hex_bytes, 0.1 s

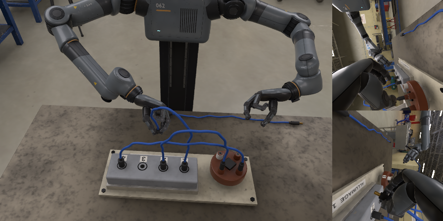R -29 711 613, 17 63 -76, 98 -2 20, 7, tips 16 32 123, 24 56 125, 6 55 124, -13 42 56. L 307 675 633, -47 50 -73, 87 15 -46, 37, tips 16 -20 123, 26 -73 125, 6 -73 125, -13 -40 67. Base. Camera 856, 0 71 71, 100 0 0

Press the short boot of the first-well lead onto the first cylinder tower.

79B91885283A748819FFF8008008008008008008008008008008008008008008008008008009BF800800800800800800800800800800800800800800800
